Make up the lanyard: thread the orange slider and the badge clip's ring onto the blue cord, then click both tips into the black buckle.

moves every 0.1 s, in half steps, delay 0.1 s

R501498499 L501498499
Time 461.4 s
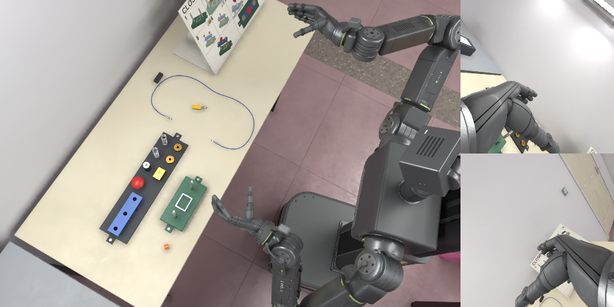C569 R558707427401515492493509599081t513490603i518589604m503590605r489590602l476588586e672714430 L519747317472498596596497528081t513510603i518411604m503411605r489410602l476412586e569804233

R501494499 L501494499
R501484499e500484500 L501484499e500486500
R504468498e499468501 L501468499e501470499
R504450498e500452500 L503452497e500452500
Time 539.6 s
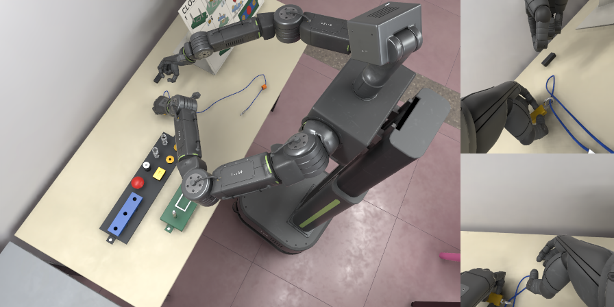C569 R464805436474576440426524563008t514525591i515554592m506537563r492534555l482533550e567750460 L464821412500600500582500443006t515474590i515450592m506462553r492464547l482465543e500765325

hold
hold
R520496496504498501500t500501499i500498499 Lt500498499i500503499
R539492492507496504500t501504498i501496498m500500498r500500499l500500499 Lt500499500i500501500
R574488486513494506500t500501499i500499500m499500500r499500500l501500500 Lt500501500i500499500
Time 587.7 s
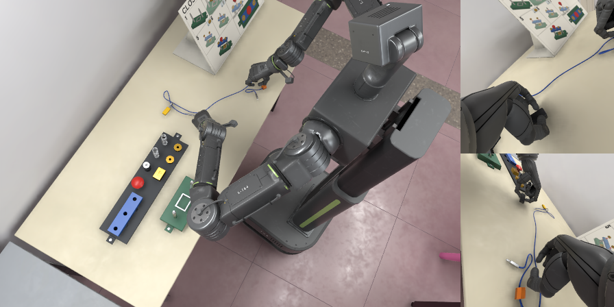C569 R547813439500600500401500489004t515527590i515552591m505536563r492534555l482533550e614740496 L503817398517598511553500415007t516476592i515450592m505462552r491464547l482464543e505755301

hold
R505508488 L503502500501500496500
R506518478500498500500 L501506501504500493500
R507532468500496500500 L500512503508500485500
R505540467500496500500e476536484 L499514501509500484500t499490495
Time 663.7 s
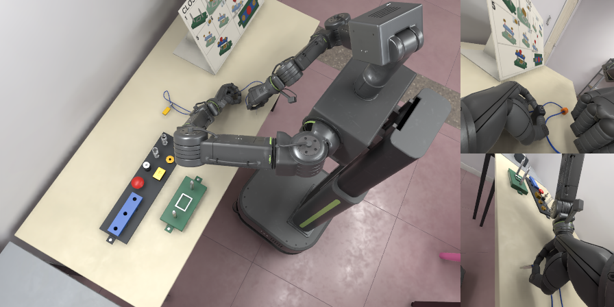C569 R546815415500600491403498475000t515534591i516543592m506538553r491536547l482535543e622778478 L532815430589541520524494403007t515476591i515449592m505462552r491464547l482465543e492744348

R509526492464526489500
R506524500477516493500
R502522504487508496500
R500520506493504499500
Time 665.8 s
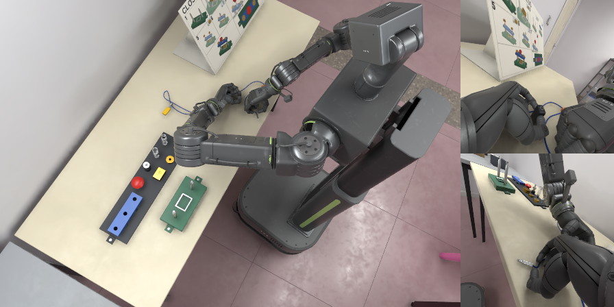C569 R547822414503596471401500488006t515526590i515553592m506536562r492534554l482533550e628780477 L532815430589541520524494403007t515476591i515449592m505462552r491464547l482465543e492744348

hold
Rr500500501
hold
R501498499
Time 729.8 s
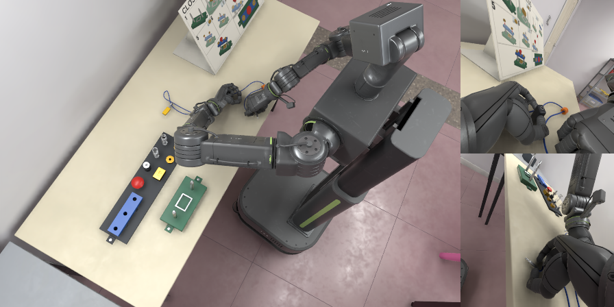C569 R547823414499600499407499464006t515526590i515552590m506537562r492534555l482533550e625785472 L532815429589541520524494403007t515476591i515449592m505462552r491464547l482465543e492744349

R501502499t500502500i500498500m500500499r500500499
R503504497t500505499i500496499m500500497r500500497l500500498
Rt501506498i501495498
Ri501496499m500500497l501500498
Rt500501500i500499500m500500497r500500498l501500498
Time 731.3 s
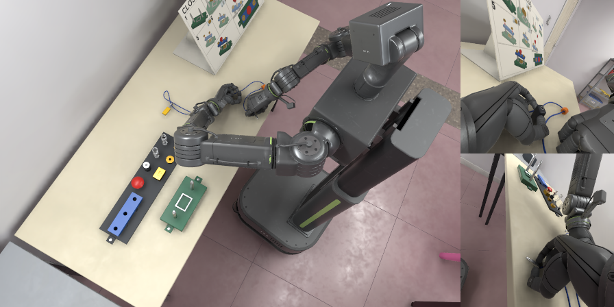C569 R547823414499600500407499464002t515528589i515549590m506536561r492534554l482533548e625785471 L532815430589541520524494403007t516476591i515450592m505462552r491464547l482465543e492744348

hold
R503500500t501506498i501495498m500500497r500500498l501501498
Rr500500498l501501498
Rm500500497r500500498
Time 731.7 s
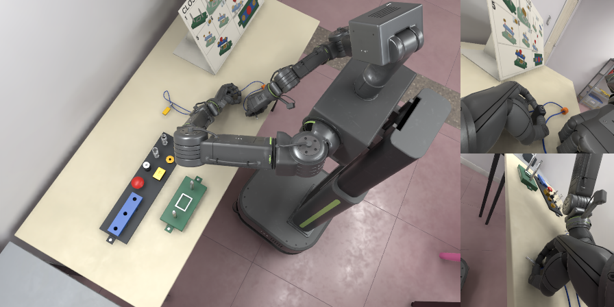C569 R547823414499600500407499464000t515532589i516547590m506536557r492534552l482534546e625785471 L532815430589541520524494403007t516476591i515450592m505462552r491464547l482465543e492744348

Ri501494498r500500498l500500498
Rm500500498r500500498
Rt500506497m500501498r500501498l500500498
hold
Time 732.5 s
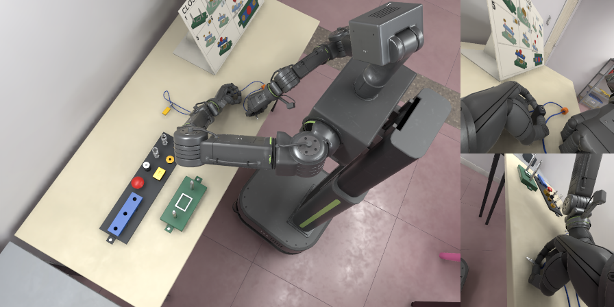C569 R547823414499600500407499464000t515532589i516547590m506537553r492535548l482534543e625785471 L532815429589541520524494403007t516476591i515450592m505462552r491464547l482465543e492744348

hold
R503500500
R503496500
R501492501
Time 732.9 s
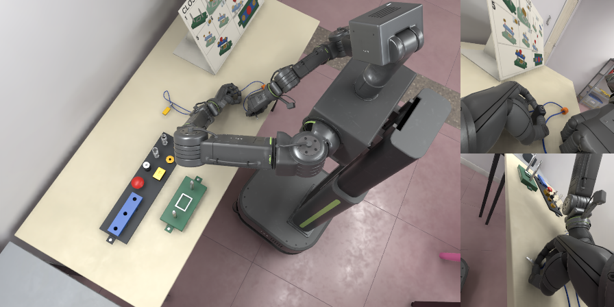C569 R547823414500600500407499464000t515532590i516547591m506537553r492536547l482535543e625785471 L532815429589541520524494403007t516476591i515450592m505462552r491464547l482465543e492744348

R500488500
R500482500
R501480499
R501484499
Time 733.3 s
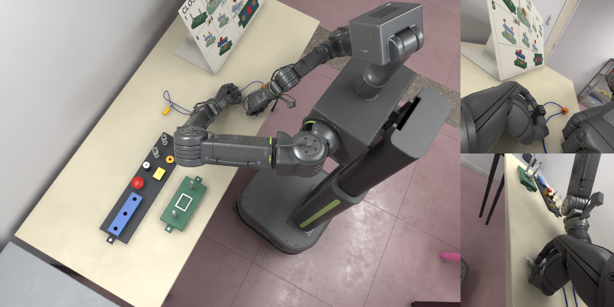C569 R547821414500600500407500464000t515532590i516547591m506537553r492536547l482535543e625785472 L532815430589541520524494403007t516476591i515450592m505462552r491464547l482465543e492744348

hold
hold
hold
hold
R501488501504498504500
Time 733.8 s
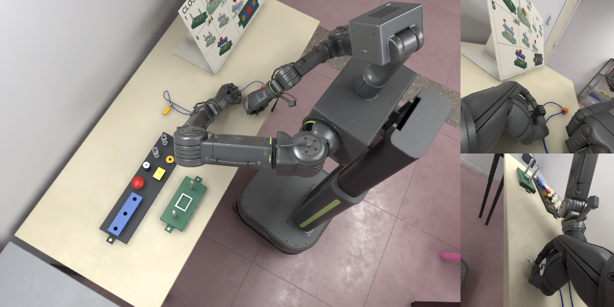C569 R547819414500600500407499464000t515532590i516547591m506537553r492536547l482535543e624785472 L532815430589541520524494403007t516476591i515450592m505462552r491464547l482465543e492744348

R501476501509496508500
R499466504518494516500
R496460504524492524500
R495462509530490529500
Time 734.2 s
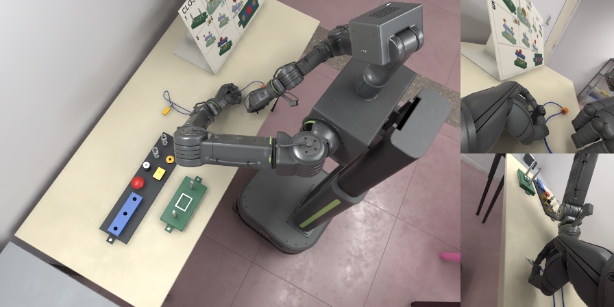C569 R546815414494600506408496462000t515532590i516547591m506537553r492536547l482535543e624784472 L532815430589541520524494403007t516476591i515450592m505462552r491464547l482465543e492744348

R494468510535488533500
R492474512537486533500 L501498499
R492476512537486533500
R494476513539486535500 L501496499
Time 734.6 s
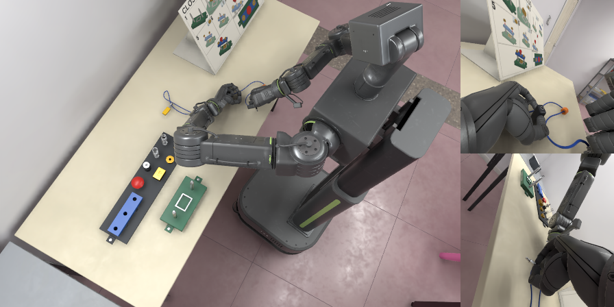C569 R544809417471592527413487452000t515532590i516547591m506537553r492536547l482535543e625784473 L532815429589541520524494403007t516476591i515449592m505462552r491464547l482465543e492744348

R494478513537486536500 L503496500t501485492i503515492
R495480512537488536500 L505496497t500490495i502510495
R495484512536488535500e519494506 L511496494t500490496
R495486512536486535500 L515498489
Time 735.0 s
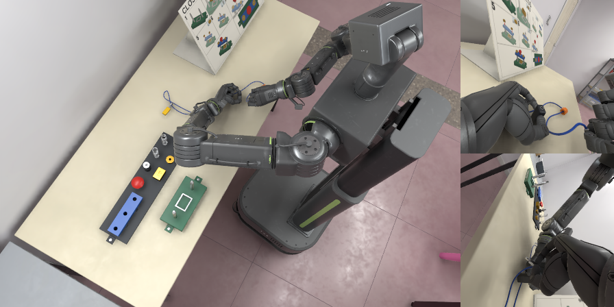C569 R542805420451576542421481442000t515532590i516547591m506537553r492536547l482535543e628784473 L532815429589541520524494403007t515476591i515449592m505462552r491464547l482465543e491744348

R494488513537486536500 L520498486
R494490510537486536500 L525498484
R495492509539486535500 L526498483
R495494509539488535500 L525498484
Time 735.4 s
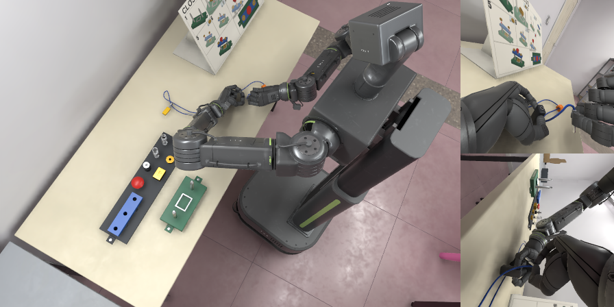C569 R540803423433553552430479432000t515532590i516547591m506537553r492536547l482535543e633783474 L536815427589541520524494403007t515476591i515449592m505462552r491464547l482465543e491745345

R494494510536486535500 L520500486
R492494512536486535500i502492496e516494506 L514500491
R494496513536486535500e513492506 L508502494
R495502512535488533500e510494504
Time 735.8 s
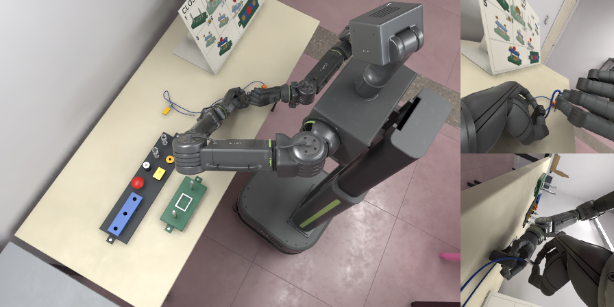C569 R538801424422530555439481423000t515532590i517546591m506537553r492536547l482535543e635782474 L538815425589541520524494403007t515476591i515449592m505462552r491464547l482465543e491746344

R498510511532490531500 L501502499
R499512510525492523500 L501502499
R500510506518494516500t501508496 L503502500
hold
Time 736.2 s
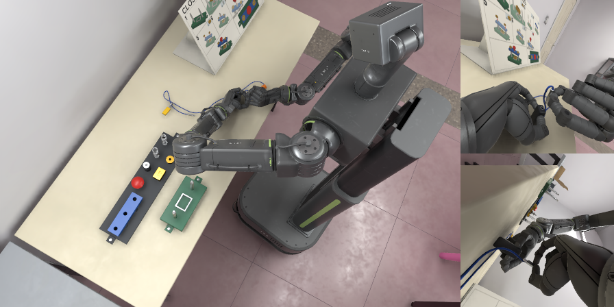C569 R538802426416507553446486417000t515532590i519546591m506537553r492536547l482535543e637782474 L538815425589541520524494403007t515476591i515449592m505462552r491464547l482465543e491746344

R500502500504498504500
Lt500488495i502511494
Lt501486493i503513492
Lt501485492i503515491
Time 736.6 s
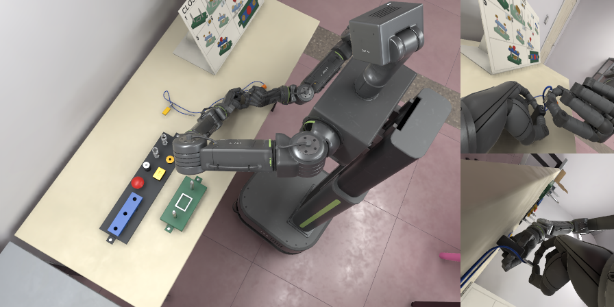C569 R537802427415503552448487416000t515533590i519546591m506537553r492536547l482535543e637782475 L539815425589541520524494403007t515476591i515449592m505462552r491464547l482465543e492746344

Lt501483491i503516490
Lt501481490i504517489
Rt502508496i498492495 Lt501480489i504518488
L501500499t501485492i503515491
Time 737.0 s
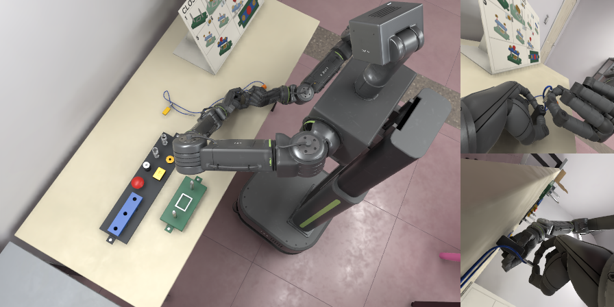C569 R537802427415503552448487416000t514533590i519546591m506537553r492536547l482535543e637782475 L539815425589541520524494403007t515475591i515449592m505462552r491464547l482465543e492746344

Lt501484492
Lt502482490i504517489
Lt502480489i504518488
Rt502510494i501495497
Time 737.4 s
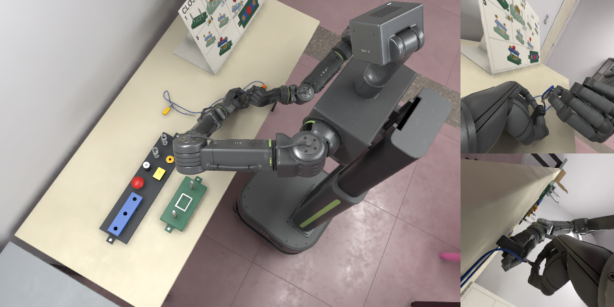C569 R537802427415503553448487416000t516532591i517542588m506537553r492536547l482535543e637782475 L539815425589541520524494403007t515475591i515449592m505462552r491464547l482465543e492746344

Rt500510494i500496499
Ri501496499
Rt500507496
Rt501507496
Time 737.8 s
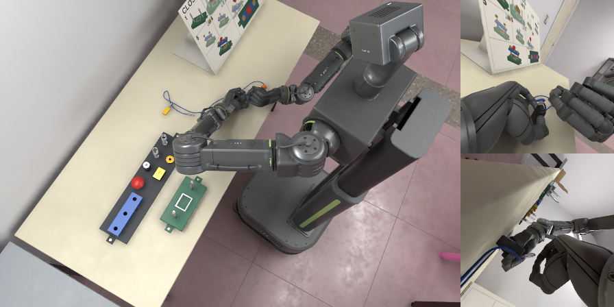C569 R537802427415503553448487416000t515535590i517543590m506537553r492536547l482535543e637782475 L539815425589541520524494403007t515475591i515449592m505462552r491464547l482465543e492746344

Ri500494497
hold
hold
Rt500503498i500498499m500501498r499501498l500501499
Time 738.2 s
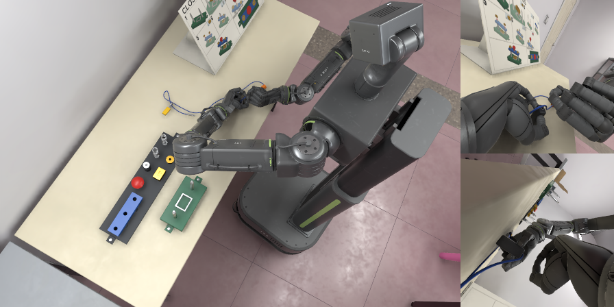C569 R537802427415503553448487416000t515535590i516543590m506537553r492536547l482535543e637782475 L539815425589541520524494403007t515475591i515449592m505462552r491464547l482465543e492746344

Rt500501499i500500501m500501500r499500500l500499500
Rm500500502r500499502l500499501
Rt500501499m500499504r500499503l501498503 L500494497
L497490497
Rr500500502 Lt501482491i503517489
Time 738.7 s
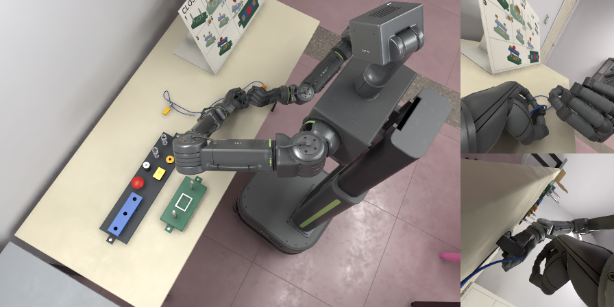C569 R537802427415503553448487416000t514534590i516544591m506537555r491535549l482534544e637782475 L538815425589541520524494403007t515475591i515449592m505462552r491464547l482465543e491746343

Rm500500501l500500501 L500494497t500487494i502513493
Ri500500499 Lt500490496i501510495
L501498499
Rt500503499i500499499m500500501r500499500
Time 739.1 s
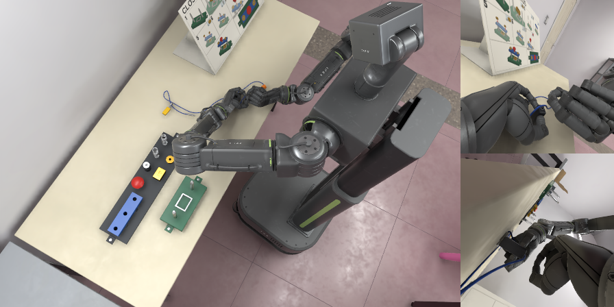C569 R537802427415503553448487416000t514534590i516544591m506537556r492535550l482534546e637782475 L538814425589541520524494403007t515475591i515449593m505462552r491464547l482465543e491745343

Ri500499500 L497494497
L493490493
L487490488
L482492484
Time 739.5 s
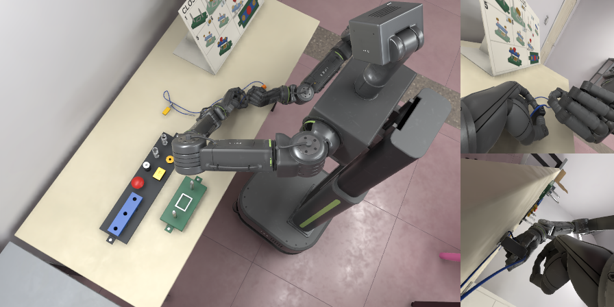C569 R537802427415503553448487416000t514535590i516544591m506537557r492534551l482534546e637782475 L537813424589541520524494403007t515475591i515449593m505462552r491464547l482465543e491744342

L479496481
L478498483
L476500482e499498483
L478498483e499498483
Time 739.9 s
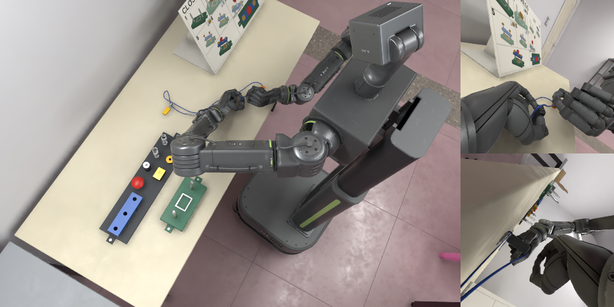C569 R537802427415503553448487416000t514535590i516544591m506537557r492534551l482534546e637782475 L534813421589541520524494403007t515475591i515449593m505462552r491464547l482465543e490742340

L481498483e500502482
L485498487e501502484
hold
hold
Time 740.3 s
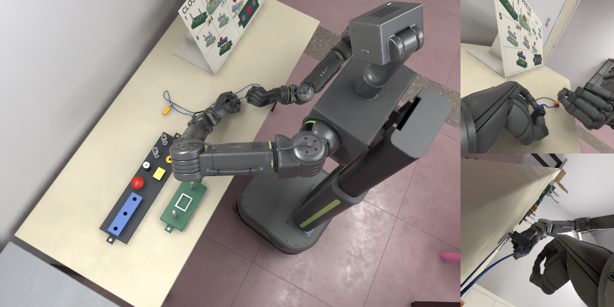C569 R537802427415503553448487416000t514535590i516544591m506537557r492534551l482534546e637782475 L530813419589541520524494403007t515475591i515449593m505462552r491464547l482465543e490742337

hold
L501500499
hold
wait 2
R503500500494504498500
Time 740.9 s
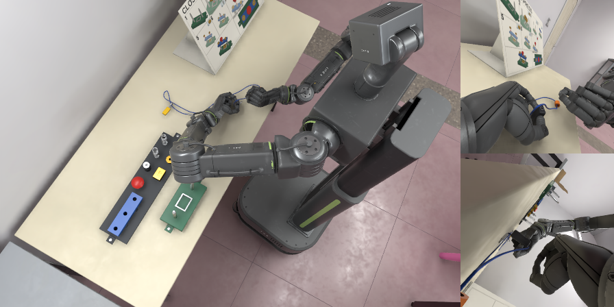C569 R537802427415503553448487416000t514535590i516544591m506537557r492534551l482534546e637782475 L530813418589541520524494403007t515475591i515449593m505462552r491464547l482465543e490742337

R504500501486510495500
R506500502473518492500
R507500504460526488500
R510500504451532486500
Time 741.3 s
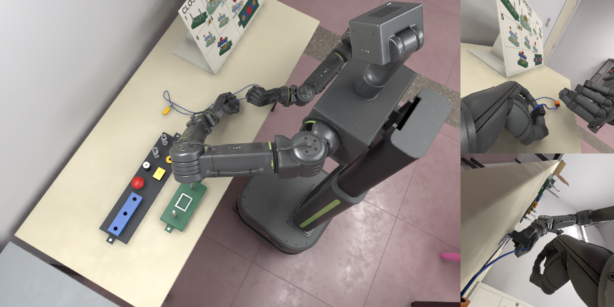C569 R538803427420514559440478423000t514535590i516544591m506537557r492534551l482534546e638784472 L530813418589541520524494403007t515475591i515449593m505462552r491464547l482465543e490742337

R512502505447534485500
R510502506445536483500
R510502506447536482500e494522471
R510502506447536482500t501502499
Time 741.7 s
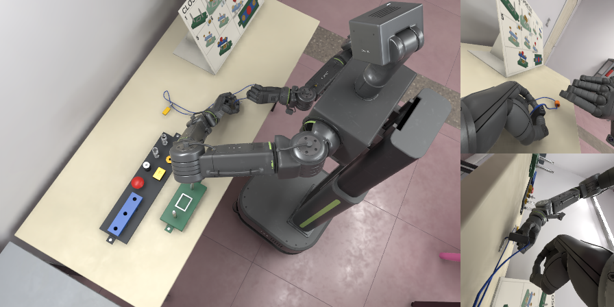C569 R540804429434538565425465444000t514535590i516544591m506537557r492534551l482534546e639787468 L530813418589541520524494403007t515475591i515449593m505462552r491464547l482465543e490742337

R509504505445536483500
R510506504445536483500e503530452
R509504502445536483500e512538433
R509506502447536482500e519540418
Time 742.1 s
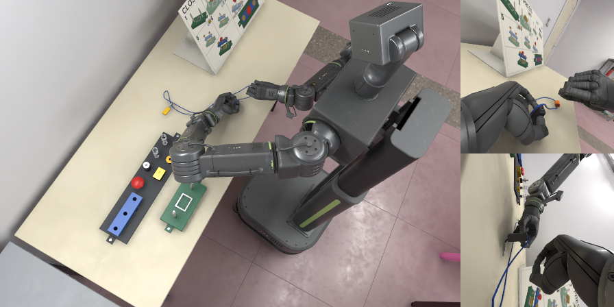C569 R542806430455568558411460478000t515535590i516544591m506537557r492534551l482534546e639793459 L530813419589541520524494403007t515475591i515449593m505462552r491464547l482465543e490742337

R509506505447536482500e517540408
R509508505447536482500e514536400
R509508505445536483500e508534395
R509508508447536485500e501528388
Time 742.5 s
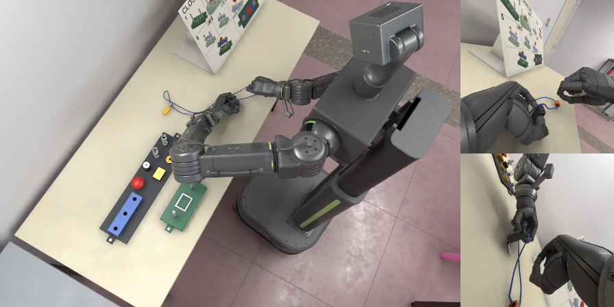C569 R544808430474588540406468509000t515535590i516544591m506537557r492534551l482534546e641799443 L530813418589541520524494403007t515475591i515449593m505462552r491464547l482465543e490742337

R509510508447536485500e492522386
R509514508448536483500e483516378
R507522507448534483500e473508347
R506534505452532484500e469498349
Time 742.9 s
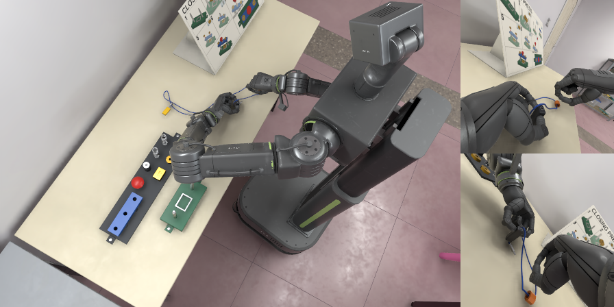C569 R545810431488598517407483534000t515535590i516544591m506537557r492534551l482534546e640802428 L530813418589541520524494403007t515475591i515449593m505462552r491464547l482465543e490742337

R504544504458528487500e469490376
R503542503473520492500e480490432
R503536503486510495500e495496482
R503526503e505502512
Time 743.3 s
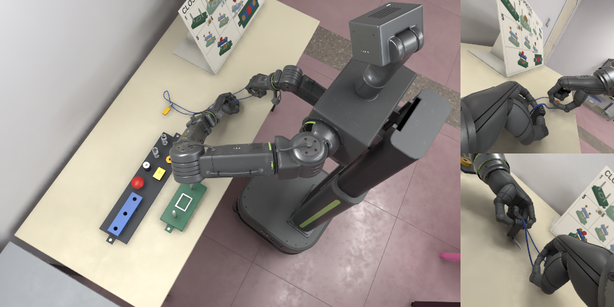C569 R546818430496600494413500550000t515535590i516544591m506537557r492534551l482534546e636801406 L530813418589541520524494403007t515475591i515449593m505462552r491464547l482465543e490742337

R503522503e510504522
R501514501e507502519
hold
Rt501505497i501496498
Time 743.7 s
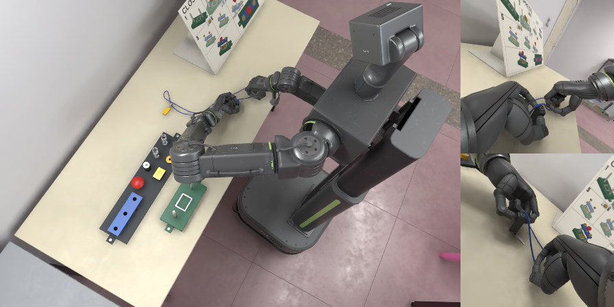C569 R546821431497600494413500550000t515535590i516544591m506537557r492534551l482534546e637802409 L530813418589541520524494403007t515475591i515449593m505462552r491464547l482465543e490742337

Rt501508496i501493497m500500499r500501499l500500499
Ri501493497m500500497r500501498l500501498
hold
Ri501493496m500500498r500501498
Rt501508495m500501498r500501498l500501499
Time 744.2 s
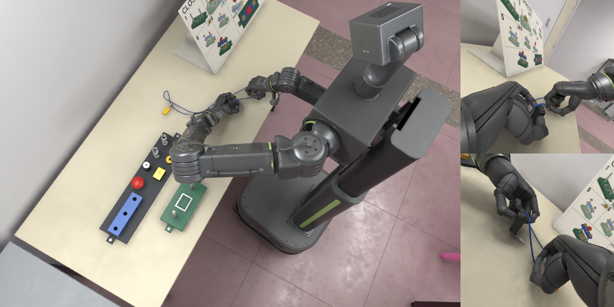C569 R546821431497600494413500550000t515535590i516543591m506537555r492535549l482535544e637802409 L530813418589541520524494403007t515475591i515449593m505462552r491464547l482465543e490742337

hold
hold
Rt502508496i497495498
Ri497496498
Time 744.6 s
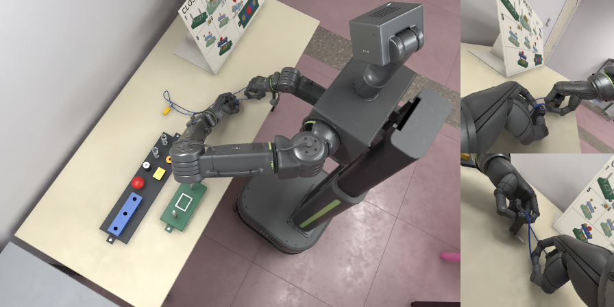C569 R546821431497600494413500550000t514536590i520541590m506538553r492536547l481536543e637802409 L530813418589541520524494403007t515475591i515449593m505462552r491464547l482465543e490742337

Rt502506497i497497499m500500499r500501499l500500499
Rt502509495i498494496r500500499
Ri500492495
Rl501500500 Lt501490496i502511494
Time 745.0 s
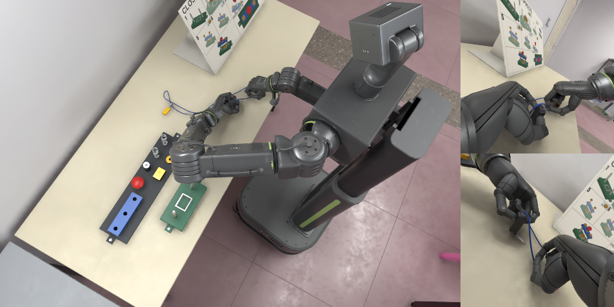C569 R546821431497600494413500550000t514536590i518543591m506538552r492537546l481536542e637802409 L530813418589541520524494403007t515475591i515449593m505462552r491464547l482465543e490742337

hold
Rt501503498i500497498m500500499r499501499l500500499
Rt501502499i500499499m500500501r500500501l500499501
R501500501t501501498m500499503r500499502l501499502
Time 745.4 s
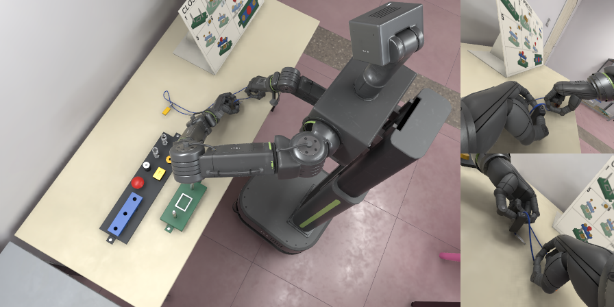C569 R546821431497600494413500550000t513535590i517543591m506538552r491537546l481536542e637802409 L530813418589541520524494403007t515475591i515449593m505462552r491464547l482465543e490742337

R501504501i500499499m500499504r500498503l501499503
R501506501m500499503r500499503
R501506501t501505497i500496497m500500502l500499502
R499504501t502509496i501493496m499500500r500501500l500500501
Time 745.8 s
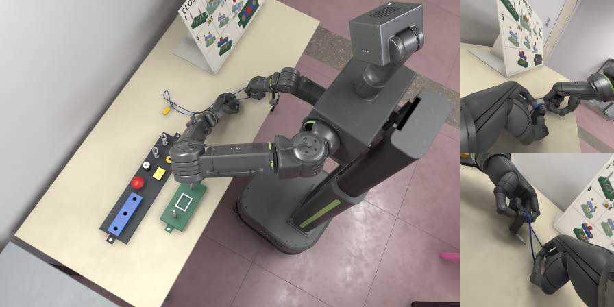C569 R545822431497600494413500550000t514535590i517543591m506537556r492535550l482534545e638802409 L530813418589541520524494403007t515475591i515449593m505462552r491464547l482465543e490742337

Rm500500499r500501499l500501499
Ri502493496m500500498r500501498l500501498
Ri502492496
R503500500t503509495m500501498r500500498l500500499
hold
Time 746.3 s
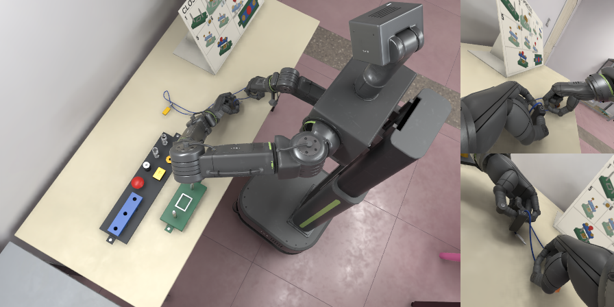C569 R545822431496600494413500550000t514535590i516543591m506538553r492536547l481535543e637802410 L530813418589541520524494403007t515475591i515449593m505462552r491464547l482465543e490742337

Rl500500499
Rt502509495
hold
hold
R503502500
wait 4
L496498496
L488498492
L482498487e501500484
L481498486e502504480
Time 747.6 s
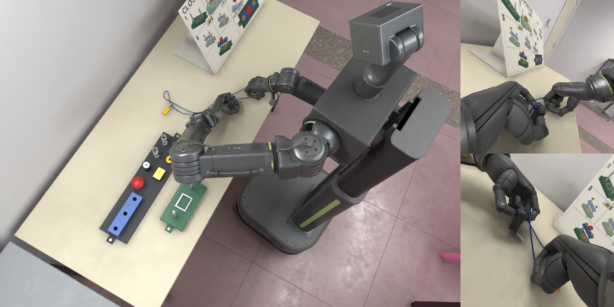C569 R545822431496600494413500550000t514535590i516543591m506538553r492536547l481535543e638802410 L529813418589541520524494403007t515475591i515449593m505462552r491464547l482465543e490742336

L479498484e502504480
L479498484e501502487
L479500484e501500487
L479500484e502502483
